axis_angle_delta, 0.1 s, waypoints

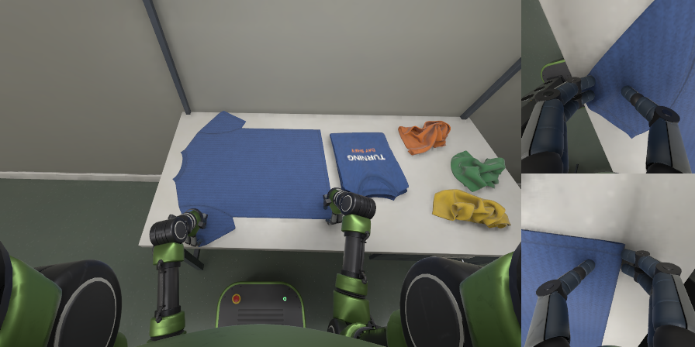R 427 -272 817, 1 0 -100, -98 -20 -1, 37, tips 0 -28 145, 12 26 147, -12 26 147. L 348 229 818, 1 0 -100, 95 -32 1, 37, tips 0 28 146, 12 -26 147, -12 -26 146. Base. Head 0 57. Camera 99 0 1623, 54 0 -84, 0 -100 0

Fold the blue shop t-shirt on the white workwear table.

right position: 0.6 0.2 -0.2; rotation: -0.12 0.99 0.05 0.3; gripper: 2.2; thumb: 0.0 0.6 0.0; index: 0.0 -0.8 0.0; middle: 0.0 -0.8 0.0
left position: 0.6 -0.2 -0.4; rotation: -0.01 1.00 0.02 0.2; gripper: 2.3; thumb: 0.0 -0.8 0.0; index: 0.0 0.8 0.0; middle: 0.0 0.7 0.0
base: 0.0 0.1 0.0
head: -0.5 0.1
